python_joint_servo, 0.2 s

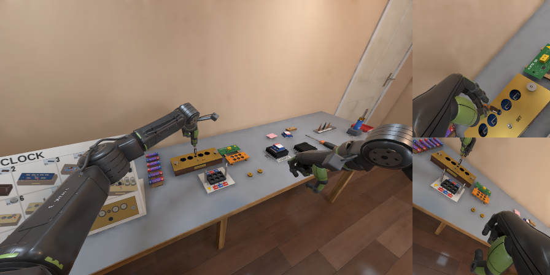R joints 90 59 -74 114 81 -72 25, 480 -197 977, -1 -1 -100, 86 51 -1, 17, tips 17 24 106, 17 70 108, 6 44 74, -10 41 66, -22 39 60. L joints 85 24 -74 58 50 -76 54, 699 206 924, 0 -2 -100, -94 -34 0, 2, tips 15 -38 124, 24 -58 126, 6 -52 124, -10 -43 56, -22 -42 51. Torso joints 336. Base. Camera 111 18 1328, 84 18 -52, 21 -98 0
right.servo_j([1.566, 1.030, -1.286, 1.981, 1.414, -1.253, 0.439])
right.gripper.move(0.017)
right.move_thumb(0.017, 0.024, 0.106)
right.move_index(0.017, 0.070, 0.108)
right.move_middle(0.006, 0.044, 0.074)
right.move_ring(-0.010, 0.041, 0.066)
right.move_little(-0.022, 0.039, 0.060)
left.servo_j([1.490, 0.417, -1.293, 1.014, 0.879, -1.324, 0.943])
left.gripper.move(0.002)
left.move_thumb(0.015, -0.038, 0.124)
left.move_index(0.024, -0.058, 0.126)
left.move_middle(0.006, -0.052, 0.124)
left.move_ring(-0.010, -0.043, 0.056)
left.move_little(-0.022, -0.042, 0.051)
torso.move(0.336)
base.move(0.000, 0.000, 0.000)

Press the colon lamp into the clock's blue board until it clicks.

right.gripper.move(0.018)
right.move_thumb(0.017, 0.024, 0.107)
right.move_middle(0.006, 0.044, 0.073)
right.move_little(-0.021, 0.039, 0.060)
left.servo_j([1.485, 0.417, -1.292, 1.014, 0.877, -1.321, 0.949])
left.gripper.move(0.000)
left.move_thumb(0.019, -0.048, 0.121)
left.move_index(0.022, -0.048, 0.122)
left.move_ring(-0.010, -0.042, 0.056)
left.move_little(-0.022, -0.041, 0.051)
